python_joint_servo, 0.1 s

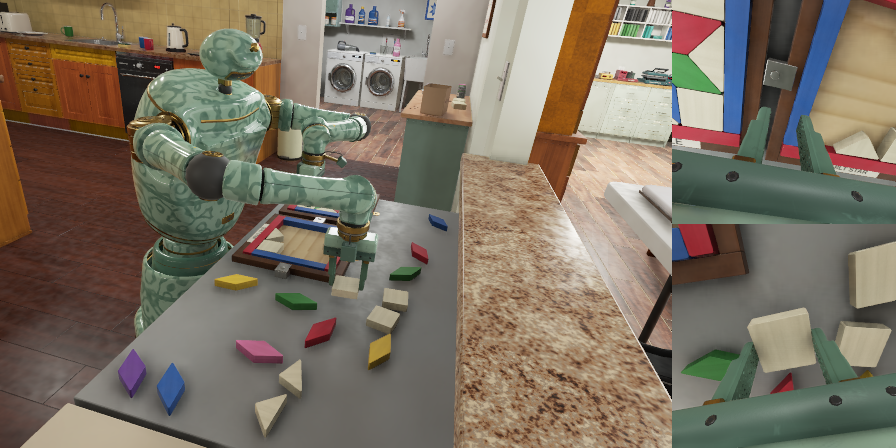R joints 113 29 -100 68 -115 100 -98, 669 -215 61, 0 0 -100, 96 28 0, 57. L joints 104 33 -84 132 128 -116 -32, 401 98 86, -1 -2 -100, 19 -98 1, 29. Torso joints 137. Base. Camera 962 -982 592, -36 83 -43, 90 43 8
right.servo_j([1.968, 0.514, -1.746, 1.194, -2.007, 1.743, -1.717])
right.gripper.move(0.057)
left.servo_j([1.812, 0.582, -1.459, 2.309, 2.228, -2.029, -0.555])
left.gripper.move(0.029)
torso.move(0.137)
base.move(0.000, 0.000, 0.000)

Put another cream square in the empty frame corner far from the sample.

right.servo_j([2.005, 0.533, -1.740, 1.291, -2.011, 1.777, -1.646])
right.gripper.move(0.047)
